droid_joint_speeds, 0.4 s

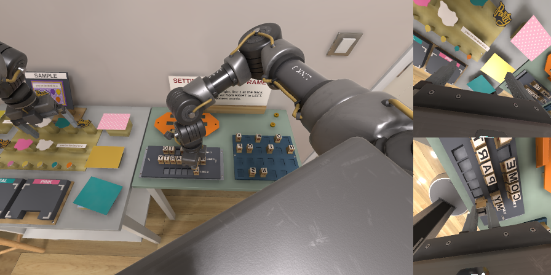R joints 82 20 -113 110 -69 -16 -52, 420 -147 81, 0 -1 -100, 78 -63 0, 20. L joints 94 2 -133 30 -69 38 118, 701 237 205, 1 0 -100, -10 -100 0, 110. Torso joints 839. Base. Head -28 55. Camera 113 -34 717, 50 -27 -82, -47 -88 0

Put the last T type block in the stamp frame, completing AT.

[0.00, -0.10, 0.00, -0.06, 0.01, 0.02, -0.23, 1.00, 0.00, 0.00, 0.00, 0.00, 0.00, 0.00, 0.00, 0.00, 0.000, 0.000, 0.000, 0.000, 0.00, 0.00]
